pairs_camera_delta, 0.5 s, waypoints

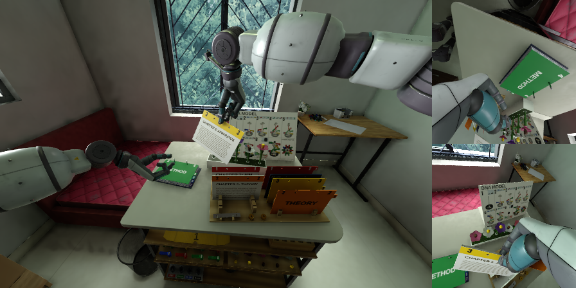R 30 -96 582, -38 85 36, 75 6 66, 0, tips 21 49 153, 26 67 155, 9 55 79. L -214 78 662, 74 -32 60, -28 -95 -16, 7, tips 21 -39 154, 24 -77 155, 9 -54 93. Base. Head 0 32. Camera 571, 0 -85 -53

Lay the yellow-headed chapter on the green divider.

R: position x=-37 y=+2 z=+6 rotation rx=-13.5 ry=+12.7 rz=+23.8 thumb thumb_x=+3 thumb_y=+15 thumb_z=-5 index index_x=+2 index_y=-15 index_z=-5 middle middle_x=+0 middle_y=+0 middle_z=+0 | L: position x=+24 y=-37 z=-6 rotation rx=+17.9 ry=+29.6 rz=-4.5 grip=-1 thumb thumb_x=+1 thumb_y=+0 thumb_z=+0 index index_x=+0 index_y=+0 index_z=+0 middle middle_x=+0 middle_y=+0 middle_z=+0 | base forward=+0 left=+0 turn_left=+0.0 | head pan=-0.1 tilt=+0.2
